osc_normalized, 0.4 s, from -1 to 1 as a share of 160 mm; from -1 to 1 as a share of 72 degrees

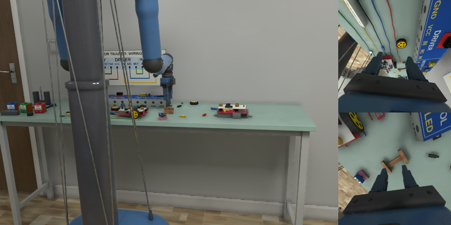R 470 -205 891, 0 -1 -100, 97 -23 0, 41. L 468 223 954, -8 -45 -89, 93 -35 9, 65. Base. Camera -1344 -645 1270, 94 23 -24, 23 -97 -3

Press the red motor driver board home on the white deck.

[0.077, 0.562, -0.087, 0.004, -0.001, 0.129, 0.14, 0.000, 0.000, 0.000, 0.000, 0.000, 0.000, -0.38, 0.000, 0.000, 0.000]
